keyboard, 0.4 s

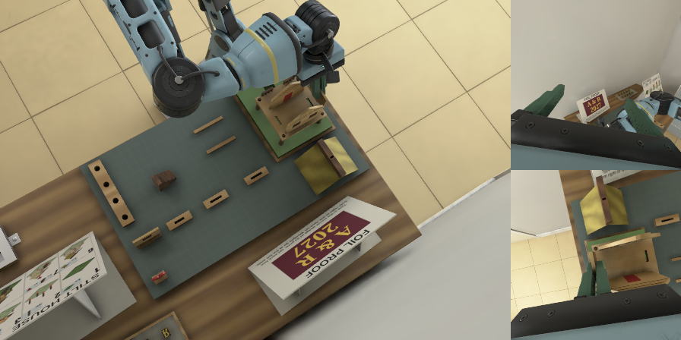R 237 1174 542, 19 94 -29, -85 1 -53, 4. L 277 788 645, -8 15 -99, -98 19 11, 110. Base. Camera 1310, 7 96 29, 100 -8 0

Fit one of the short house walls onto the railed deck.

R> a2 f1 s2 x4
